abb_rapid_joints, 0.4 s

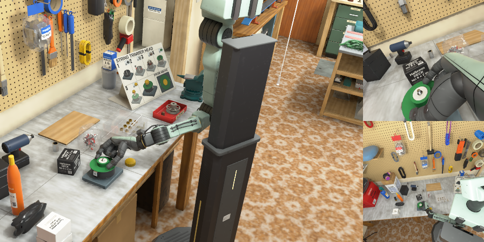R joints -100 -13 110 -49 -56 126, 127 492 84, -11 81 -58, 99 12 -1, 41, tips 20 14 149, 20 97 150, 8 52 85, -14 49 75. Torso joints 840. Base. Camera -1136 1157 1128, 66 -56 -50, -60 -80 10
MoveAbsJ [-99.9,-13.5,110.2,-49.4,-55.7,126.1], vmax, fine, tool0;
g_MoveTo 41.0;
Set_thumb [19.9,14.2,148.9];
Set_index [20.1,96.7,149.8];
Set_middle [8.1,51.8,84.7];
Set_ring [-13.5,48.8,75.3];
Set_torso [840.2];
Set_base [0.0,0.0,0.0];

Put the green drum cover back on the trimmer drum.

MoveAbsJ [-99.7,-13.4,112.8,-47.8,-57.6,123.4], vmax, fine, tool0;
g_MoveTo 43.4;
Set_thumb [18.6,14.2,148.9];
Set_index [18.8,98.7,149.9];
Set_middle [8.1,52.6,88.7];
Set_ring [-13.5,48.7,78.5];
Set_base [0.1,0.0,0.0];
